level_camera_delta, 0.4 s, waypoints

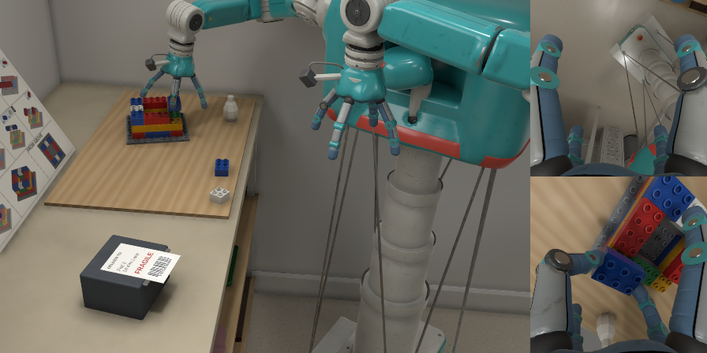R -207 627 1408, -16 99 0, -1 0 100, 42, tips 0 -27 122, 78 0 121, 0 28 122, -76 0 122. L 164 452 892, 0 100 0, -83 0 56, 126, tips 0 73 123, 73 0 123, 0 -73 123, -73 0 123. Base. Camera 1541, 2 51 86, 100 -4 0

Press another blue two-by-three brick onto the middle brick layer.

R508530513501499500485t500529483i498500501m500461475r500500500 L500500500500500500500 B500500500
